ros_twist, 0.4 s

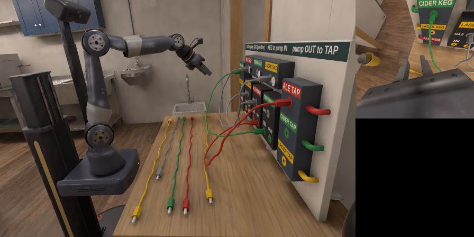R 550 276 265, 63 33 -70, 46 -89 0, 31. Base. Camera 490 -758 404, -10 94 -34, 99 7 -10

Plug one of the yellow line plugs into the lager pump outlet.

twist: {linear: {x: -0.119, y: 0.042, z: -0.177}, angular: {x: 0.00, y: 0.00, z: 0.69}}
gripper: {position: 0.031}
cmd_vel: {linear: {x: 0.000, y: 0.000}, angular: {z: 0.000}}
